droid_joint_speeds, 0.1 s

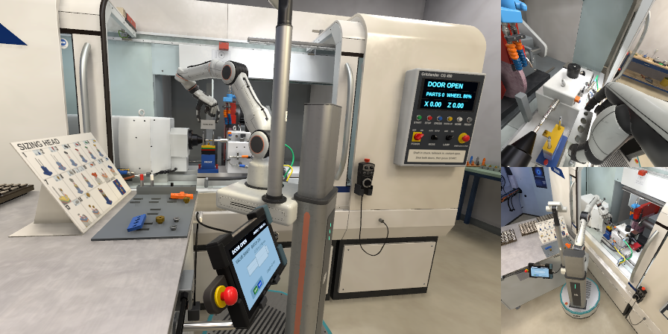R joints 12 28 64 -82 124 91, 619 -290 1248, 20 -24 -95, -79 -61 -1, 56, tips 22 13 177, 22 118 178, 9 64 89, -14 61 80, -31 60 72. Torso joints 582. Base. Camera -393 911 1273, 49 -85 -20, -86 -51 4

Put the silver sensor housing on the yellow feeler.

[0.07, 0.17, -0.21, -0.01, -0.01, -0.08, 0.70, 0.000, 0.000, 0.000, 0.000, 0.000, 0.000, 0.000, 0.000, 0.000, 0.000, 0.000, 0.000, 0.000, 0.000, 0.000, 0.000, 0.000, 0.000, 0.00]
